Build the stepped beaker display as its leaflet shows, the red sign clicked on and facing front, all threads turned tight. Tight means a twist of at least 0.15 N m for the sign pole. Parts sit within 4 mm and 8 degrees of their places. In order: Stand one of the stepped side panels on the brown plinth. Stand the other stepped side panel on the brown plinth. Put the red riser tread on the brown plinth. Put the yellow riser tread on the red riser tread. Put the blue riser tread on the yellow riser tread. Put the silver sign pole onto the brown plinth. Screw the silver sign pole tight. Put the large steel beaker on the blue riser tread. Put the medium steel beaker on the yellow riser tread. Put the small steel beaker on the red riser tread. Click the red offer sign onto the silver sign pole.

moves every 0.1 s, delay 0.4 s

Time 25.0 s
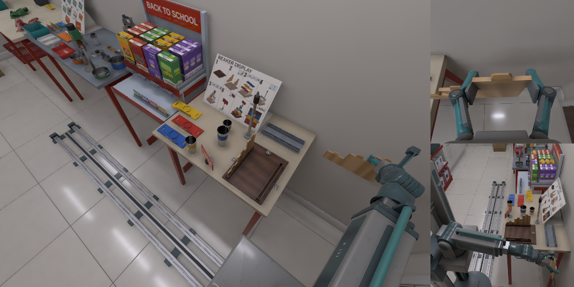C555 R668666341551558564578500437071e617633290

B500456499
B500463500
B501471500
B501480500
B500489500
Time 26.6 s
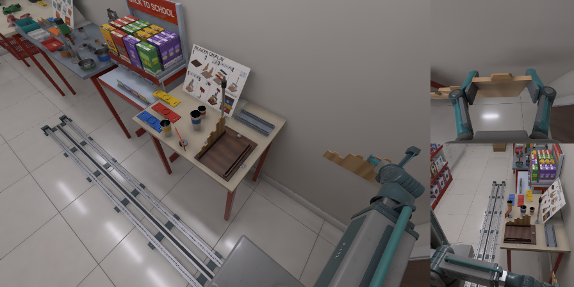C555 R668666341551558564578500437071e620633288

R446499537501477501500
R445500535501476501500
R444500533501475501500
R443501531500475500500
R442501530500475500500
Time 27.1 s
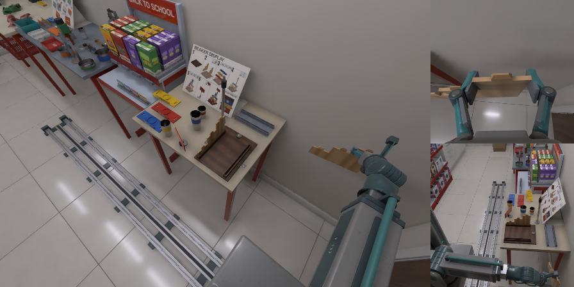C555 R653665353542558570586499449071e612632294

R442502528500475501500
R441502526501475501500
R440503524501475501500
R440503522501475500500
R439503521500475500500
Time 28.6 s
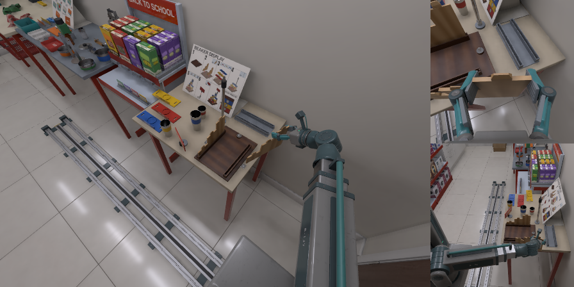C555 R574670384456558569584500554071e590635322

R460507498500492501500
R476504498
hold
R498500500500500500500
hold
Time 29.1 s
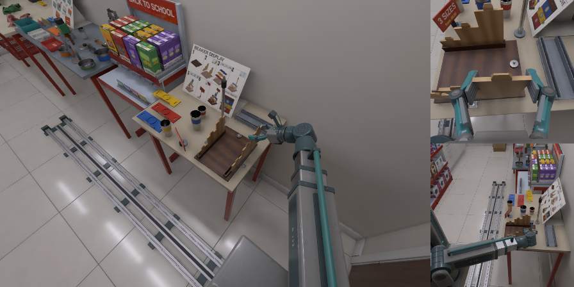C555 R548673386437557553564500577071e578639332

hold
R501505500
R501510500
R501514500
R500513500
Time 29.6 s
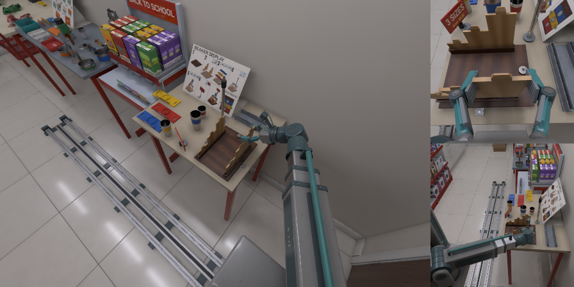C555 R542674386436557551562500579071e573640333

R500512500
R500512500
R500513500
R500511500
R500508500
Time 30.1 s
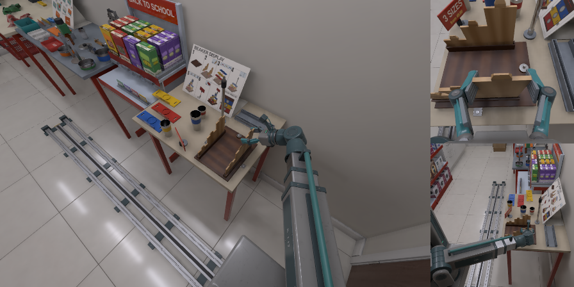C555 R542679386436557551562500579071e574643333

hold
hold
hold
R501500500500500500519
hold
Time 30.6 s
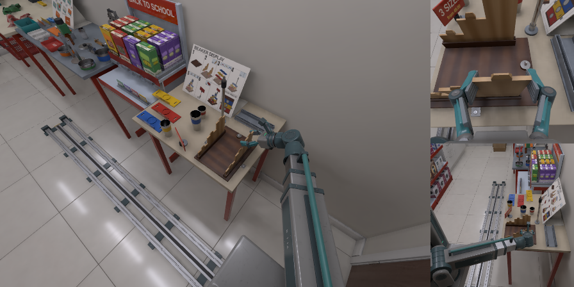C555 R542684386436557551562500579071e573647333

hold
R500500500
hold
hold
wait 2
R503493498
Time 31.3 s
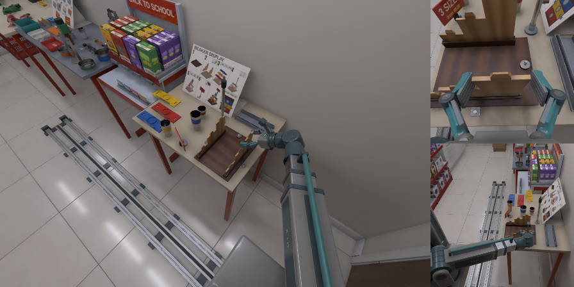C555 R542684386436557551562500579090e574647333

R506486496
R509479493
R510476492
R510474491
R509473492
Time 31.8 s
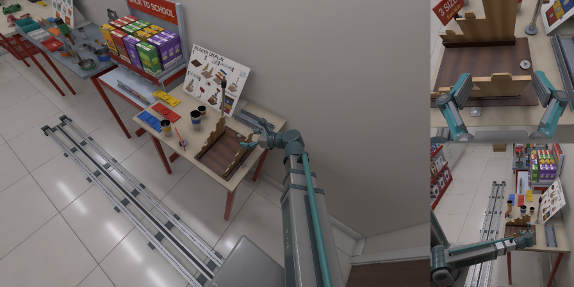C555 R542683386436557551562500579090e574647333

R499468498
R487465505
R468470516500500500500
R455480525500501500493
R446491531
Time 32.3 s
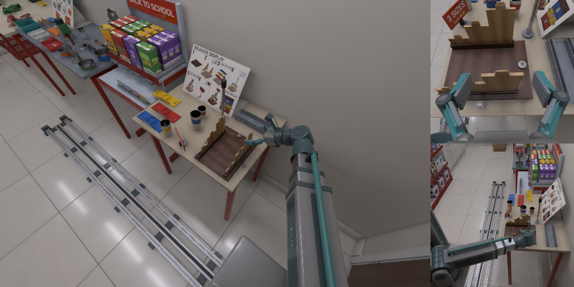C555 R546673382436557551562500579090e577638329

R444498533500500500484
R444503533500500500500
R444506533500500499479
R444508533
R444510532500500500489
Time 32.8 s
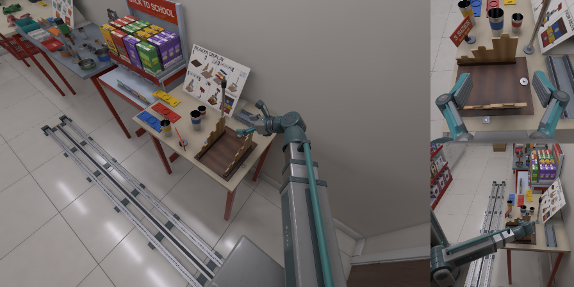C555 R533662389436558551562500578090e566629335

R445511532
R445512532499501500486
R445513533
R445515532500500499486
R445517532500500500500
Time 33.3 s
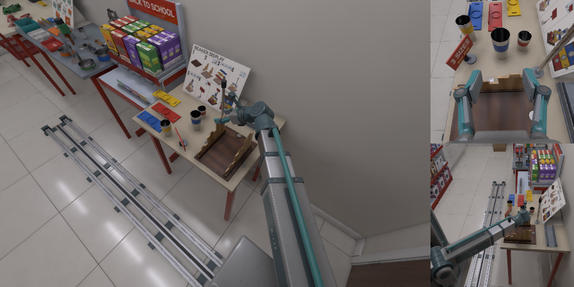C555 R508664404437559551562500578059e545630350

R446517532500500500486
R446517532
R447518532500500499492
R446520531
R446521531499501500500
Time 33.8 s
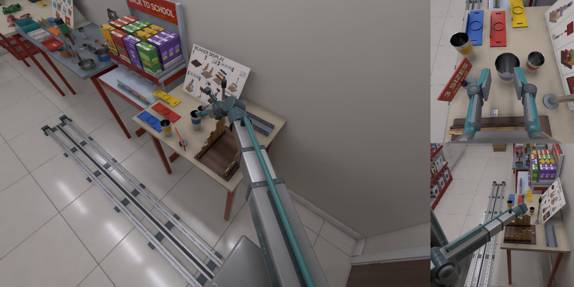C555 R484670418437559551563500578036e524635365

R447522531499501500500
R448522531
R448523531
R448524530
R448525530500500499500
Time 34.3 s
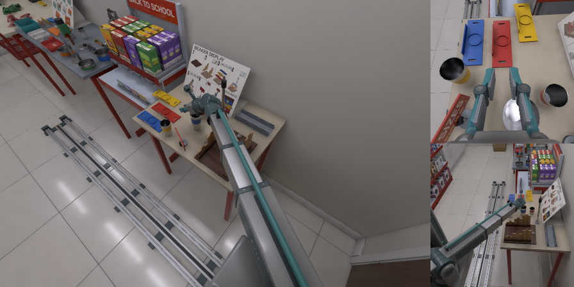C555 R460679432438560550563500578022e502643380

R449525530
R450526529
R454525527
R462522522
R472516517
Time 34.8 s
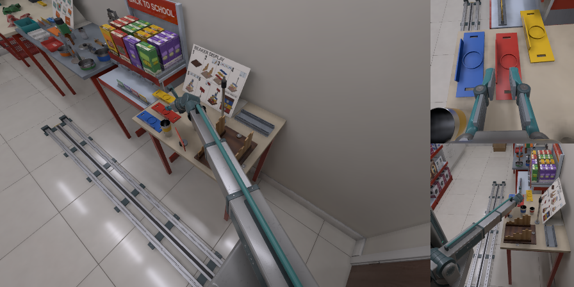C555 R437689446438561550563500577022e481651394

R483510509
hold
hold
hold
R498507502
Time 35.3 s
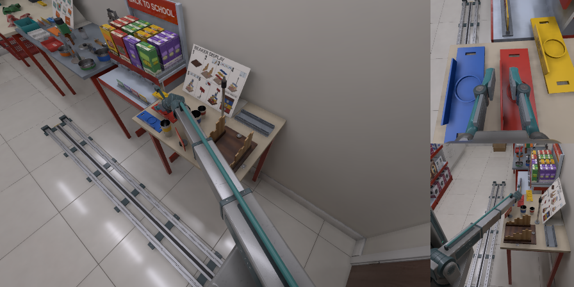C555 R418699457439561550563500577022e463661406

R496513504
R494519505500500501500
R493519505
R494516505
R495512504
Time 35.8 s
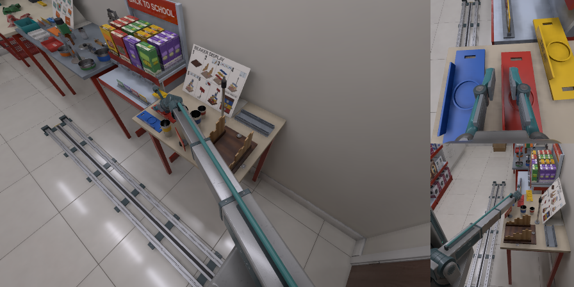C555 R415701458439561550564500577022e461662407

R497508503
hold
R500501500
R500500500500501500478
hold
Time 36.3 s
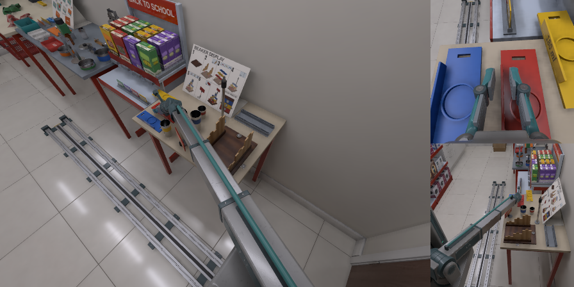C555 R413709460438560550563500577022e459669410

R500500500
hold
hold
hold
hold
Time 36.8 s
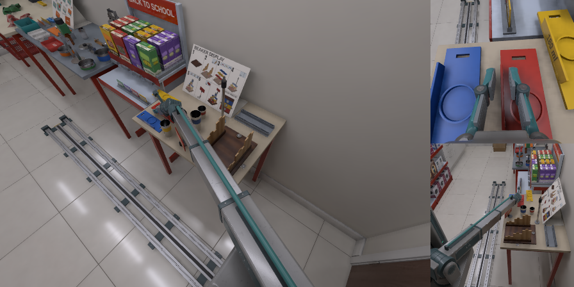C555 R413709461439560551564500577017e458670410

hold
R500491500
R501480499
R503464493
R507454486
R513448474
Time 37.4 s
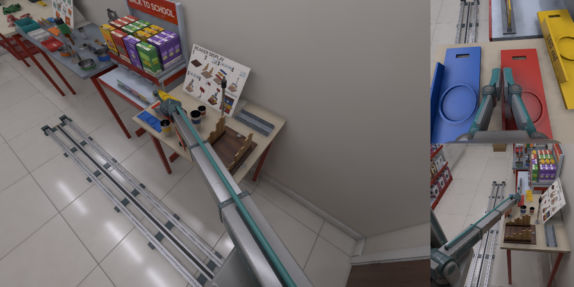C555 R413709461439560551564500577003e458670410

R519450464
R524454455
R527459451
R529463449500499500500
R531466448
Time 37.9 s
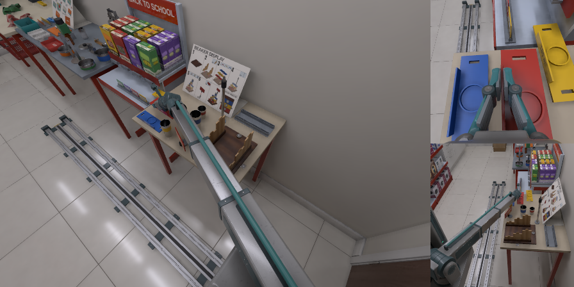C555 R415695456439561551564501577003e461657405

R532468448
R534471447500499500500
R535473447
R537474448500498500500
R538476448
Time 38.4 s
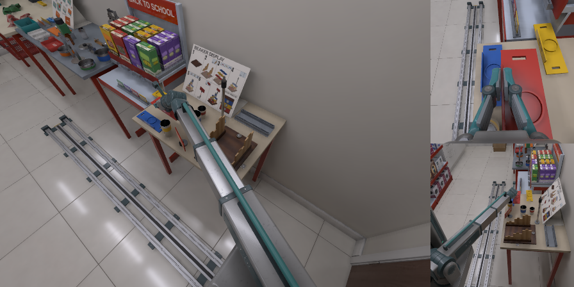C555 R427676435438560551564500577003e473640384

R539477449
R541479449
R543480449
R545483450
R547486451
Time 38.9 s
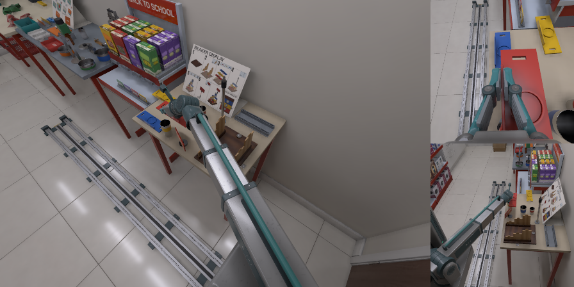C555 R442664412438560550562500578003e488630361

R550491454
R552497456
R553508460
R551520464
R545536472
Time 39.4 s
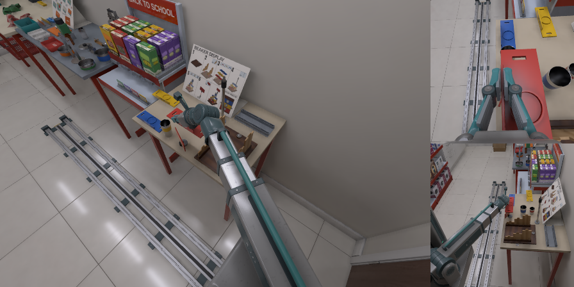C555 R462656390437560549562500578003e506623338

R537548480
R526558488
R517560494500500499500
R509552497
R504540499
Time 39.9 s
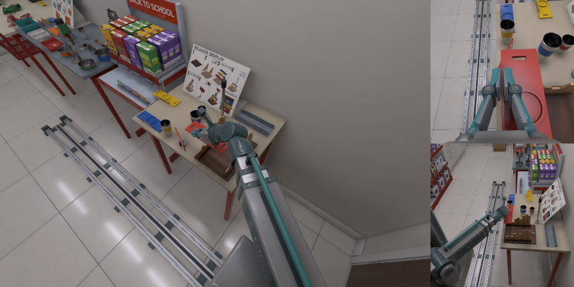C555 R484661372437560549562501578003e526627320

R502523499
R500510500
hold
R500500500
hold
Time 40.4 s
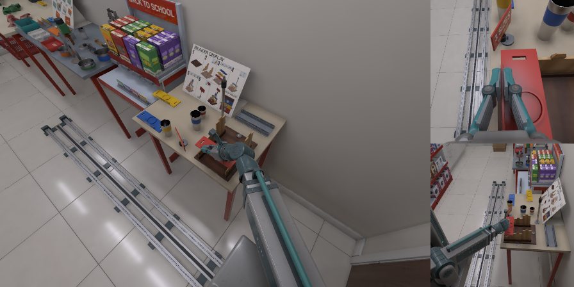C555 R492684369437560549562500578003e532646317

R500501500
R500505499
R499510499500500499500
R499512500
R500512500
R500512500
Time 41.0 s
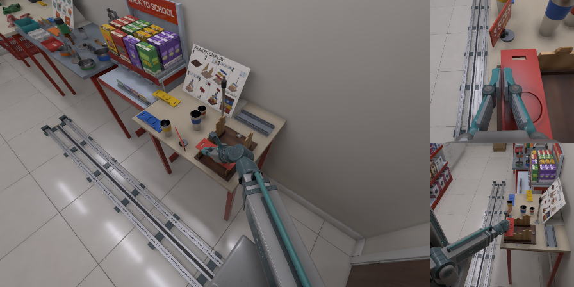C555 R492687369437560549562500578003e532648317

R500511500
R500507500
hold
hold
hold
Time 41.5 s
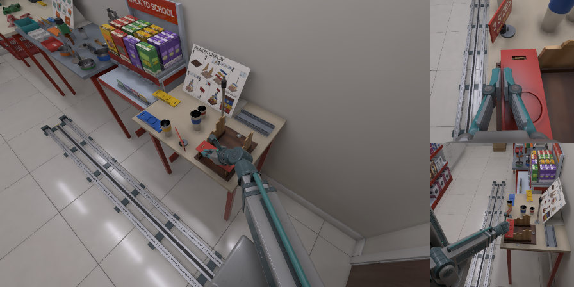C555 R492692369438561549562500578003e532651317

R500500500500500500514
hold
hold
hold
hold
hold
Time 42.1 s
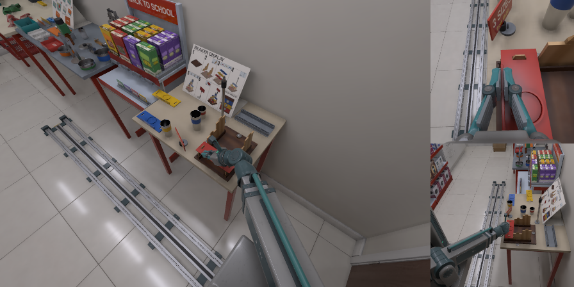C555 R491694369438561549562500578003e532653317

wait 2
R503492497
R507484495
R510475492
R510471494
R501470508
R491470526
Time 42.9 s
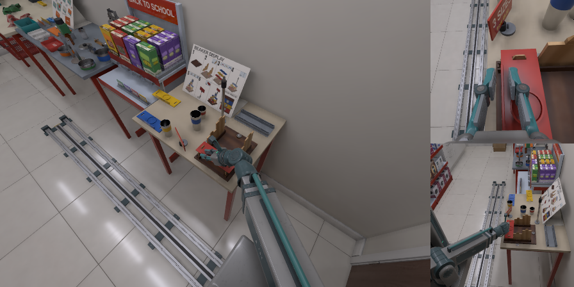C555 R492693369438561549562500578020e532653317

R479475544
R472482553
R468488557
R466492559501500501500
R466495559
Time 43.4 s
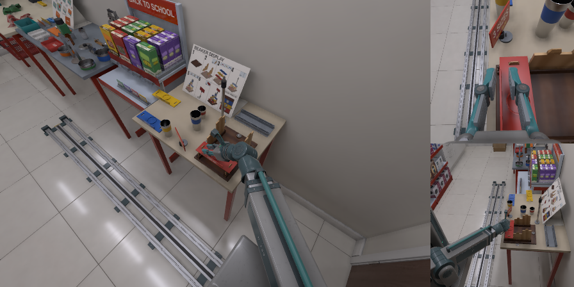C555 R493681370438561549562500578020e533643318

R465497559
R465499558501499501500
R464501558
R465504558
R465505558
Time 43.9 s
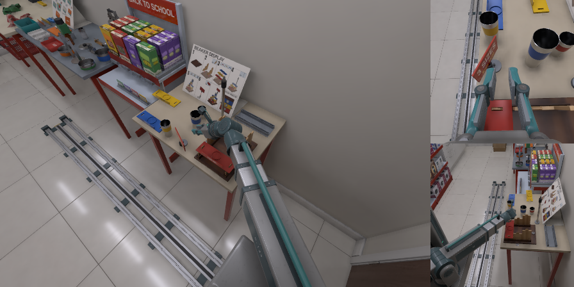C555 R480675395438561549562500579020e521639343

R464507557500500501500
R464508557
R464510557501499501500
R464512556
R463514555
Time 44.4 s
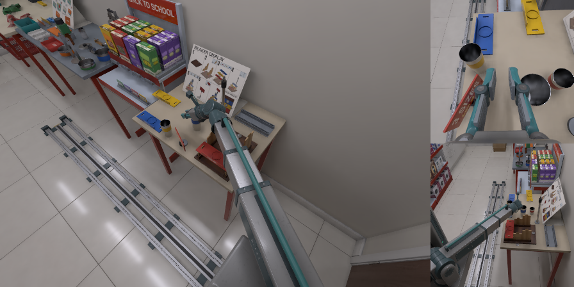C555 R464676421437560549561500579020e508640369

R463516555501500501503
R463518555501500501503
R464520554501500501503
R463522552
R463524551
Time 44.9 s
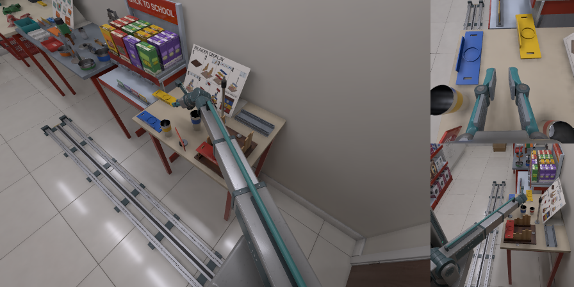C555 R448681446435559549560500580020e493645394

R464525549
R467526546500499501500
R473524536
R480520527
R488512514
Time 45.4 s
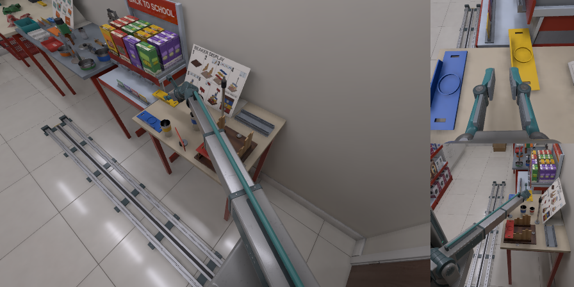C555 R432690469435558549560500580023e478654418

R495505506
hold
R500500500
hold
R499501500
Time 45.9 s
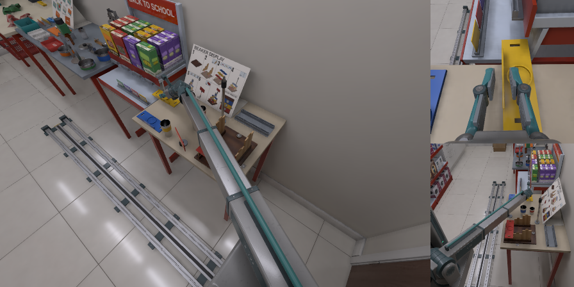C555 R421699484434557548559500581023e467663434

R497506502500501499500
R494513504
R492518506
R492520506
R494517505
R495512504
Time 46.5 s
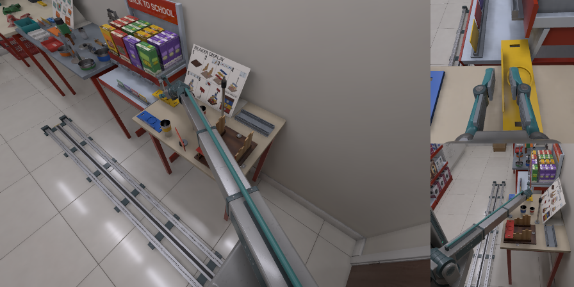C555 R420701485434557549560500580023e467664434

R497507503
hold
R500501500
R500500500500500500477
hold
